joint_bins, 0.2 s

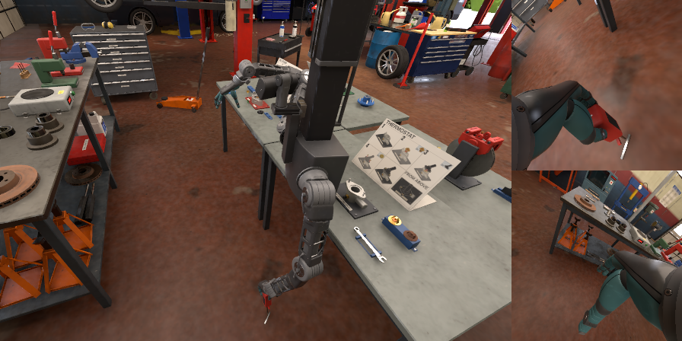R joints 46 131 -18 124 123 -65 16, 354 -419 1095, 0 0 -100, 100 0 0, 96, tips 15 -12 123, 21 106 124, 4 106 125, -13 107 122. L joints 2 25 -66 45 100 -12 -98, 172 224 194, -7 21 -98, -32 92 22, 36, tips 15 -21 124, 20 -71 125, 4 -72 125, -12 -64 121. Torso joints 168. Base. Camera 382 859 1670, -12 -77 -63, -99 12 4

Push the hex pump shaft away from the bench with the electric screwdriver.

127 128 128 127 128 128 127 255 128 128 128 128 128 128 128 128 128 128 128 128 118 131 142 131 135 125 109 55 128 128 128 128 128 128 128 128 128 128 128 128 128 128 128 128
